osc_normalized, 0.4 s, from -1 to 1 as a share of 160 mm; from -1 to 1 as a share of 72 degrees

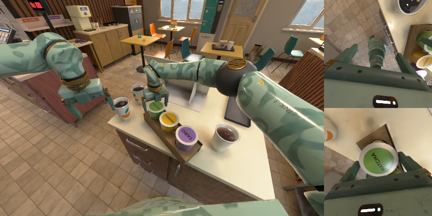R 534 1 142, 1 0 -100, 32 -95 0, 110. L 409 230 257, 0 -1 -100, 31 -95 1, 110. Base. Camera 106 -5 565, 70 -5 -71, -6 -100 0

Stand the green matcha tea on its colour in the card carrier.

[-0.064, -0.155, 0.407, 0.000, 0.000, 0.000, -1.00, 0.000, 0.000, 0.000, 0.000, 0.000, 0.000, -1.00, 0.000, 0.000, 0.000]
